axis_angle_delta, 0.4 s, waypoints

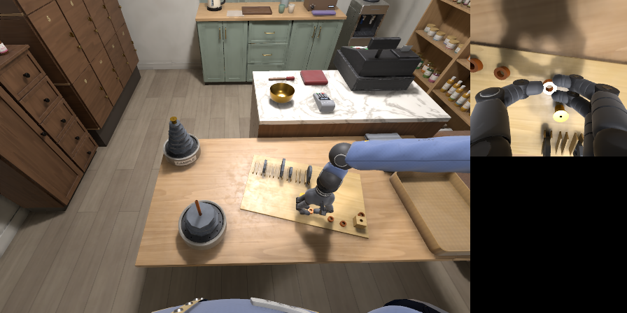R 559 -341 833, 0 0 -100, 18 98 0, 13, tips 0 -20 158, 15 15 160, -15 16 161. Base. Head 0 50. Camera 133 -9 1727, 64 1 -77, 0 -100 -1

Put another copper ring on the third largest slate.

position: -1.2 10.9 6.4; rotation: -0.01 0.02 1.00 26.4; gripper: 0.0; thumb: 0.0 0.4 -0.1; index: 0.0 -0.3 -0.1; middle: 0.0 -0.5 -0.3
base: 0.0 0.0 0.0
